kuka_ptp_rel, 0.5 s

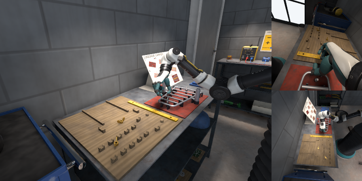R joints 50 29 84 73 -111 -19, 539 -281 98, -29 28 -91, 67 74 2, 23, tips 16 20 106, 17 73 108, 7 44 74, -10 40 66, -21 39 59. Torso joints 282. Base. Camera 537 415 393, 21 -91 -36, -98 -22 -2

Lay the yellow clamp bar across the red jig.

PTP_REL {A1 4.09, A2 -9.52, A3 -8.49, A4 -19.67, A5 4.90, A6 -23.23}
GRIP(20.8)
SET_index({index_x -0.1, index_y -1.0, index_z 0.4})
SET_ring({ring_x 0.0, ring_y 1.0, ring_z -0.1})
